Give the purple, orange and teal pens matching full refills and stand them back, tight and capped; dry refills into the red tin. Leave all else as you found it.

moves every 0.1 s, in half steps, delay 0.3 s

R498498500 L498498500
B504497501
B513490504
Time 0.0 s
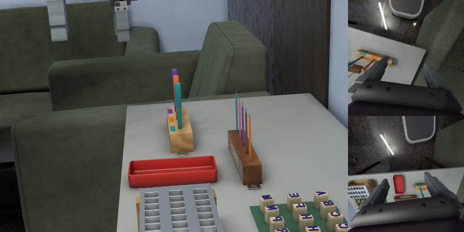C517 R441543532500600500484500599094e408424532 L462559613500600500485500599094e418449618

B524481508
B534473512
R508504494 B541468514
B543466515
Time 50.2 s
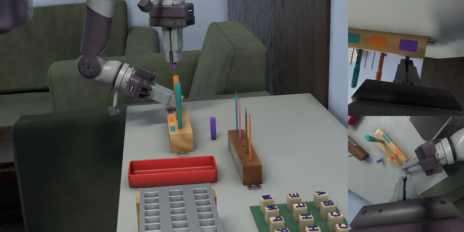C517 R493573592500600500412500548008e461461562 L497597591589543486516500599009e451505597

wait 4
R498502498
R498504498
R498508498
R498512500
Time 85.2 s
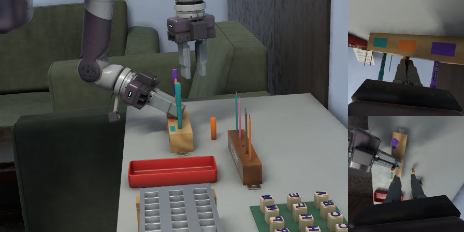C517 R501575573501600500592499540028e466460551 L498597574587542474529500596009e449504588

R486506505
hold
hold
hold
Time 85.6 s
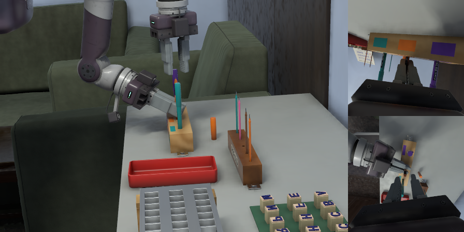C517 R494576575500600500592500540028e463459554 L498597574587542474529500596009e449504588

R498502500
R498510500
R498520500
R498530500
R498536500
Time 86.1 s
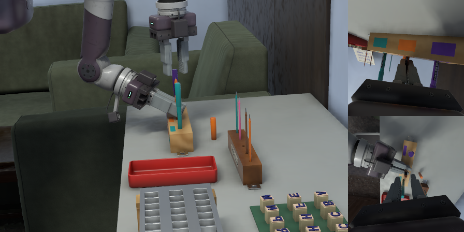C517 R494576575500600500592500540028e464460554 L498597574587542474529500596009e449504588

R498534500
R498526500
R498516500
hold
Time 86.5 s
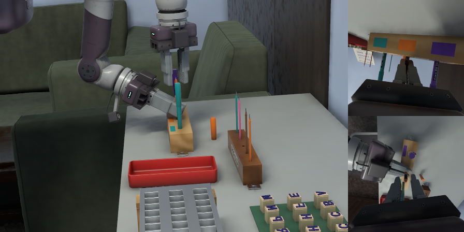C517 R494584575500600500592500540028e466466555 L498597574587542474529500596009e449504588

hold
R498498500500500500472
hold
hold
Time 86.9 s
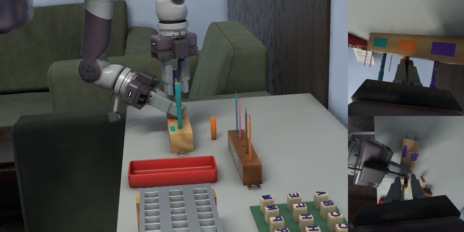C517 R494587575500600500592500540028e466468556 L498597574587542474529500596009e449504588

hold
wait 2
R498498500500484500500
R498498500500466500500
R498498500500442500500
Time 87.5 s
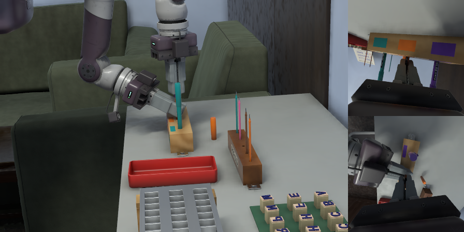C517 R494587575500600500592500540008e466468556 L498597574587542474529500596009e450504588

R500498500500422500500
R500498500500424500500
R498498500500436500510
R498498500500464498507
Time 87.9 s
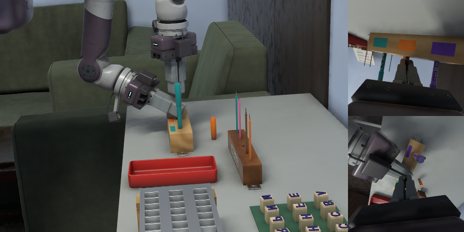C517 R494587575500600500573500569008e466468556 L498597574587542474529500596009e450504588

R498498500500488498500
R498498500500498500500
R498498498
R504498496
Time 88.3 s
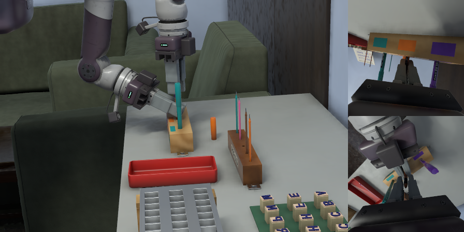C517 R494587575500600500541500591015e466468556 L498597574587542474529500596009e449504588

R508498494
R505498490
R499498490
R490498495
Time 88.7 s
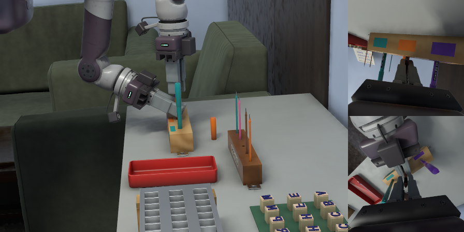C517 R495587575500600500541500591015e467468555 L498597574587542474529500596009e449504588

R482498503
R476500507
R477500509
R489498511
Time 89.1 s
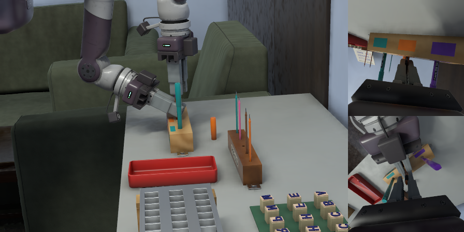C517 R494587574501600500541499591015e466467555 L498597574587542474529499596009e449504588

R505498514
R516498507
R516500497
R518498493
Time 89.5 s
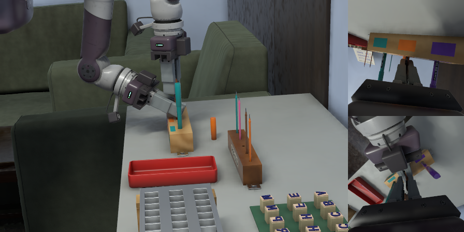C517 R492587576500600500541500591015e465468557 L498597574587542474529500596009e449504588

R517498491
R505496488
R493496486
R482498491
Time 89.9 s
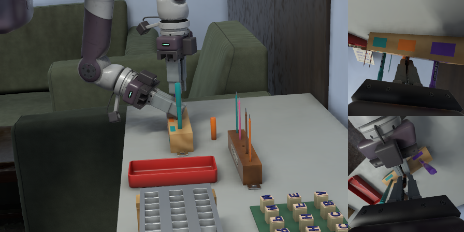C517 R496587575500600500541500591015e467469555 L498597574587542474529500596009e450504588

R480498503
R478500507
R479500509
R489498511
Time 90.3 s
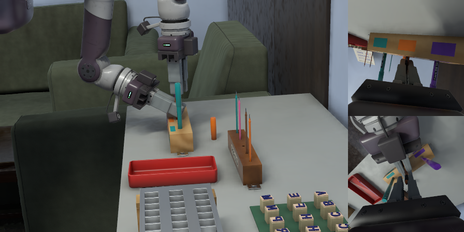C517 R494586574501600500541499591015e466467555 L498597574587542474529499596009e449504588

R503498514
R514498509
R516498497
R520498493
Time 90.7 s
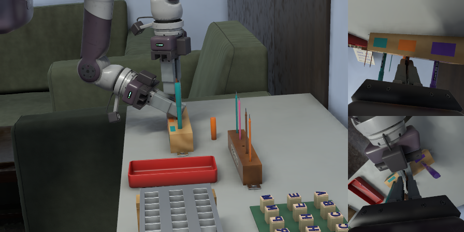C517 R492586576500600500541500591015e465467557 L498597574587542474529500596009e449504588

R519498491
R507498486
R493496486
R482498493
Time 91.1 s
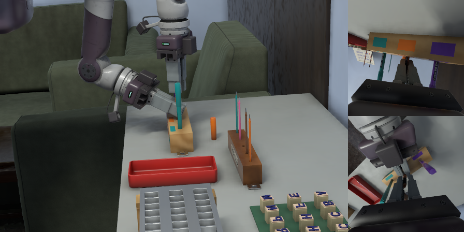C517 R496587575500600500541500591015e467469555 L498597574587543474529500596009e450504588

R478498503
R476498507
R480500507
R491498512
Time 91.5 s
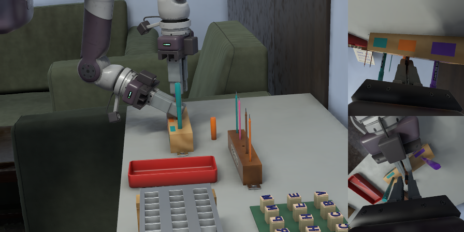C517 R494586574500600500541500591015e466467555 L498597574587542474529500596009e449504588

R503498514
R514498507
R518498497
R520498493
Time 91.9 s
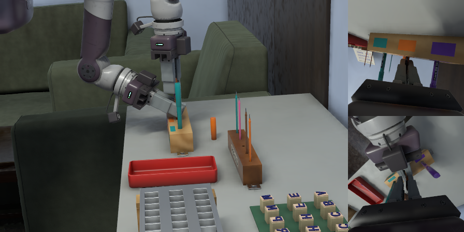C517 R492586576500600500541500591015e465467557 L498597574587542474529500596009e449504588

R516498493
R498498496
R484498499
R484498499
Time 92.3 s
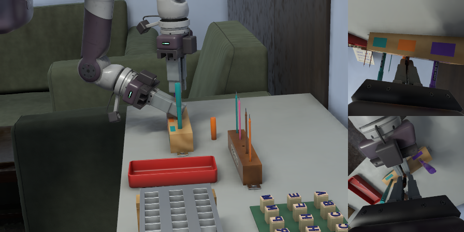C517 R496586575500600500541500591015e467468555 L498597574587542474529500596009e450504588

hold
hold
R498500498500500500485
hold
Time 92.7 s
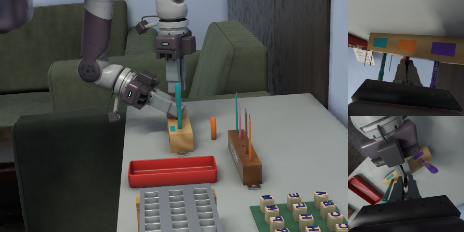C517 R494586575500600500541500591015e466467556 L498597574587542474529500596009e449504588

R498498500
hold
R498498500500498500500
R498498500500482500500
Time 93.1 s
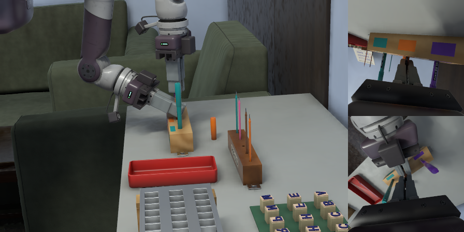C517 R494586575500600500541500591008e466467556 L498597574587542474529500596009e449504588

R498496500500466500500
R498496500500452500500
R498496500500444500500 L498500500500502500500
R498496500500450500500
R498494500500462500500
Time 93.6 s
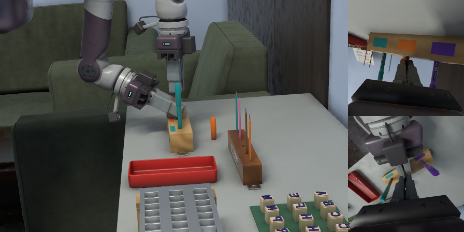C517 R494586575500600500524500597008e466467555 L498597574587542474529500596009e449504587

R498494500500480500500
R498496500500494500500
hold
hold
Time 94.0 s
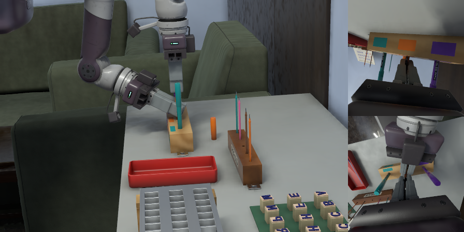C517 R494586575500600500491500600008e466467555 L498597574587542473529500596009e450504588

R498494500
R498488500
R498476500500498500500
R498462500
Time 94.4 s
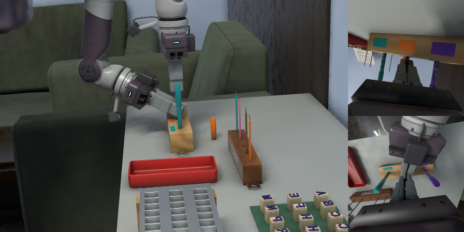C517 R494585575500600500490500599008e466467555 L498597574587542473529500596009e450504588

R498450500500496500500
R500444500
R510448505500496500500
R520458509498494500500
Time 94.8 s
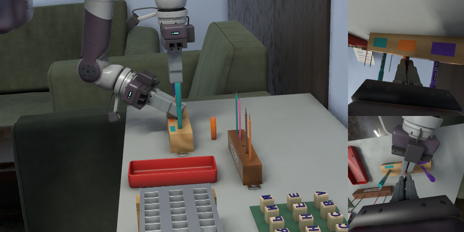C517 R494578575500600500488500599008e464460554 L498597574587542473529500596009e450505588

R537484518498494500500
R551512525500494500500
R551544525500494500500
R541566520500496498500
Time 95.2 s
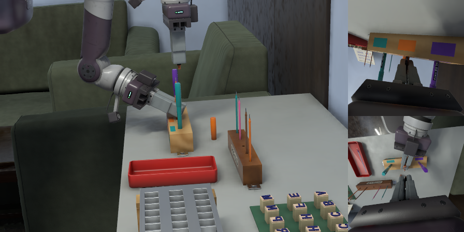C517 R499569577500600500484500599008e463457553 L498597574587542473529500596009e450505588

R533582514502494498500
R525590511502494498500
R520590509502496498500
R516586509502496498500
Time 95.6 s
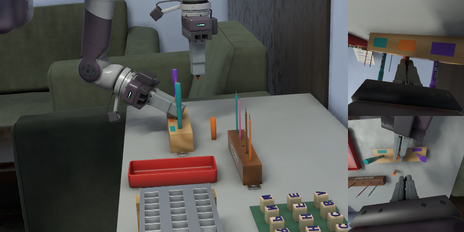C517 R508583582499600499480500598008e470473556 L498597574587542473529500596009e450504588

R510578505500496498500
R504566502
R500546500502498498500
R498532500502498498500
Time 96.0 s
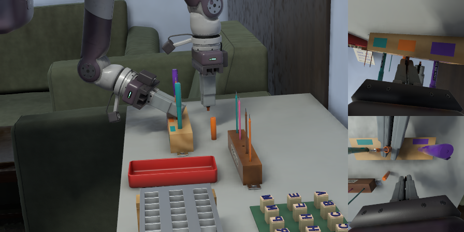C517 R512602584499600499476500597008e473493558 L498597574587542473529500596009e449504588

R498516500
R498508500
hold
hold
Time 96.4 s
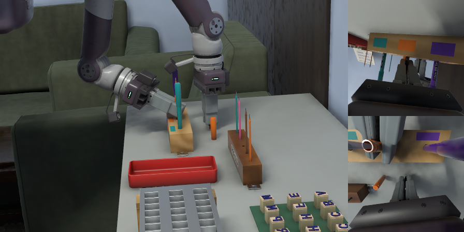C517 R513610584500600500475500597008e473501558 L498597574587542473529500596009e449504588

hold
hold
R498500500500500500510
R498500500500500500505
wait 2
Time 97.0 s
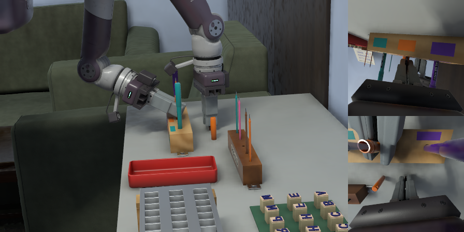C517 R513610584500600500475500597009e473502558 L498597574587542473529500596009e450504588

R498492500500500500507
R498480500
R498462500
R496442498500498500500
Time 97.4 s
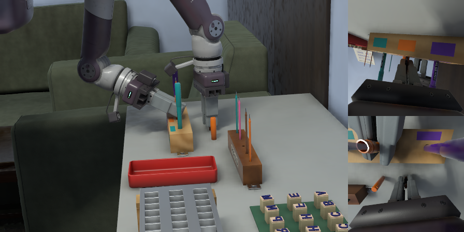C517 R512610584500600500475500597015e473502558 L498597574587542473529500596009e450504588

R492428496
R486416493500498500500
R476412491
R471412486498496502500
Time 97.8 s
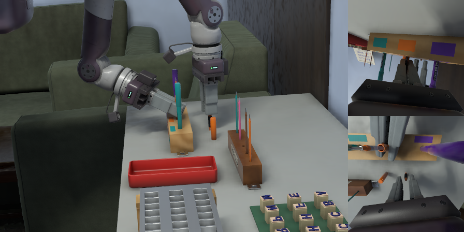C517 R512599584500600501475500597020e473489558 L498597574587542473529500596009e450504588

R463420482498496502500
R451434477
R443458475500496502500
R443482475
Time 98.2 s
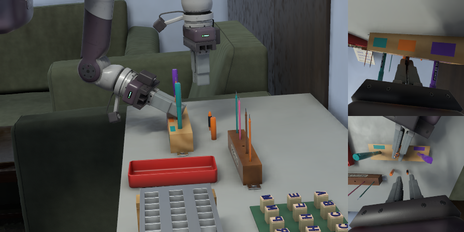C517 R506580581501600500472500596020e469469556 L498597574587542473529500596009e450505588

R455498479498498502500
R475506489
R488506495
R494502498500500500500
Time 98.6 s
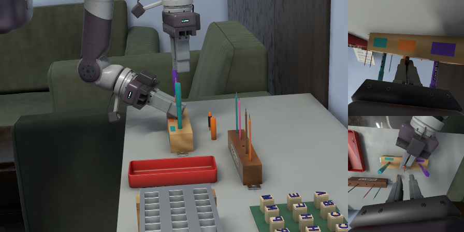C517 R495575576500600500470500595020e463459554 L498597574587542473529500596009e450505588

hold
hold
R498502500
R498508500
